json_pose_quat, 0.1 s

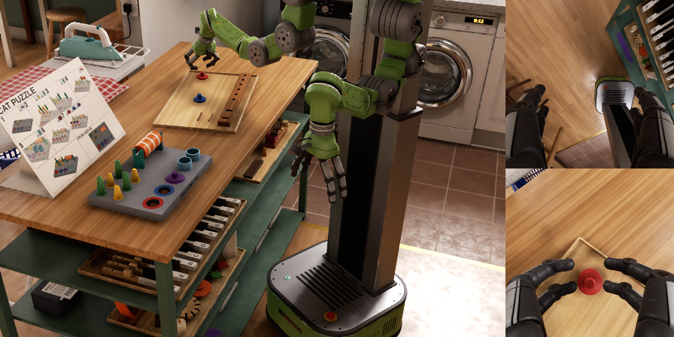R 119 -780 57, -5 -46 -88, -99 12 0, 38, tips 18 -27 130, 18 27 131, -18 27 131, -18 -27 131. L 423 309 176, 0 0 -100, 0 -100 0, 126, tips 18 74 147, 18 -74 147, -18 -74 147, -18 74 147. Base. Camera 1307 1260 1016, -49 -69 -53, -82 58 1
{"right": {"position": [0.119, -0.780, 0.057], "rotation": [0.179, 0.645, -0.725, 0.160], "gripper": 0.038, "thumb": [0.018, -0.027, 0.130], "index": [0.018, 0.027, 0.131], "middle": [-0.018, 0.027, 0.131], "ring": [-0.018, -0.027, 0.131]}, "left": {"position": [0.423, 0.309, 0.176], "rotation": [0.001, -1.000, 0.000, 0.001], "gripper": 0.126, "thumb": [0.018, 0.074, 0.147], "index": [0.018, -0.074, 0.147], "middle": [-0.018, -0.074, 0.147], "ring": [-0.018, 0.074, 0.147]}, "base": [0.000, 0.000, 0.000]}

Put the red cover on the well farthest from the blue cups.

{"right": {"position": [0.120, -0.779, 0.045], "rotation": [0.185, 0.642, -0.726, 0.161], "gripper": 0.028, "thumb": [0.018, -0.022, 0.130], "index": [0.018, 0.022, 0.131], "middle": [-0.018, 0.022, 0.131], "ring": [-0.018, -0.022, 0.131]}, "left": {"position": [0.423, 0.308, 0.176]}}
